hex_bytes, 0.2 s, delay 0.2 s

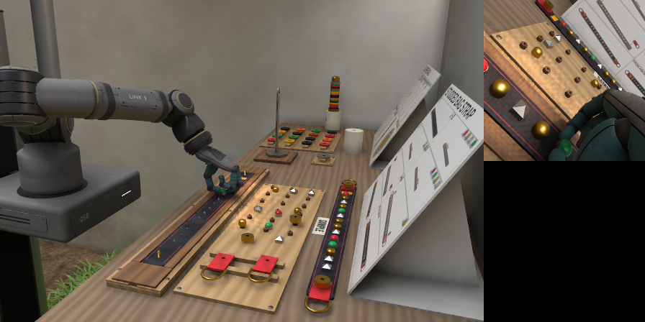R -36 343 890, 0 100 0, 95 0 -32, 4, tips 15 26 91, 15 48 92, 5 37 56. Base. Camera 1140, 0 28 96, 100 -1 0

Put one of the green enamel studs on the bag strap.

800800800800800800F8F7FA7F3800800800800800800800800800800
